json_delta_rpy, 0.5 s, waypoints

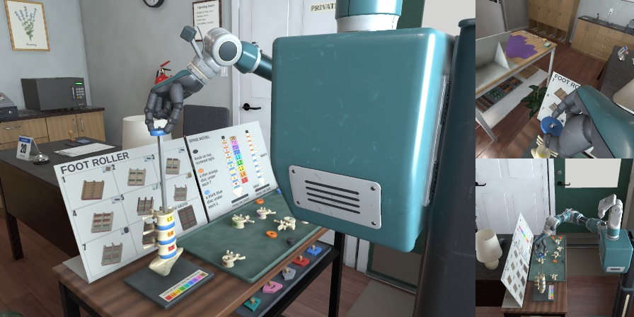R 494 -20 391, -10 43 -90, 97 24 0, 15, tips 14 27 124, 15 69 125, 6 45 63, -10 43 56, -22 42 51. Base. Camera -109 437 522, 62 -74 -27, -77 -64 -1

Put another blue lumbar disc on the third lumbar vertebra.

{"arm": {"position": {"x": 0.2, "y": 0.3, "z": -131.4}, "rotation": {"roll": 0.1, "pitch": 0.1, "yaw": -0.4}, "grip": 0.00, "thumb": {"thumb_x": 1.5, "thumb_y": 11.7, "thumb_z": -2.8}, "index": {"index_x": 1.5, "index_y": -11.2, "index_z": -2.8}, "middle": {"middle_x": 0.0, "middle_y": 0.0, "middle_z": -0.1}, "ring": {"ring_x": -0.2, "ring_y": -0.6, "ring_z": -0.2}, "little": {"little_x": 0.7, "little_y": -0.8, "little_z": 0.6}}}
